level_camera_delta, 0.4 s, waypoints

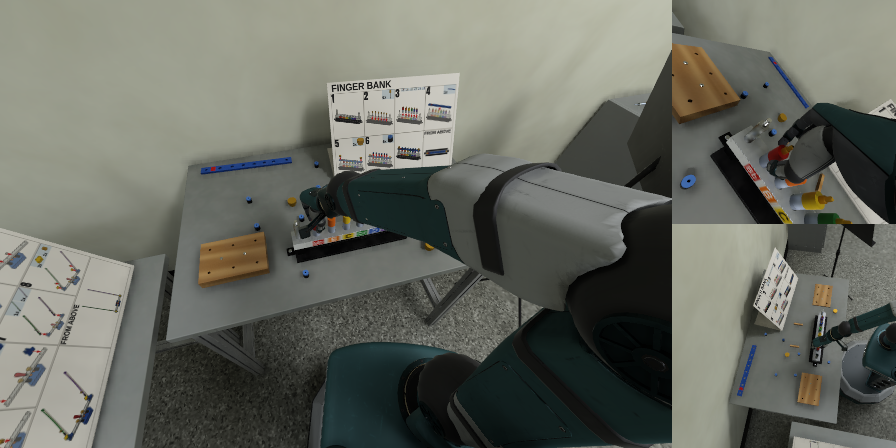R -53 516 398, -2 100 3, -51 -3 86, 14, tips 15 26 124, 16 67 126, 7 44 68. Base. Head 5 53. Camera 1424, 0 79 61, 100 0 0

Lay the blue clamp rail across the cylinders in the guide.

R500432500500500500501t500500500i499501500m500500505
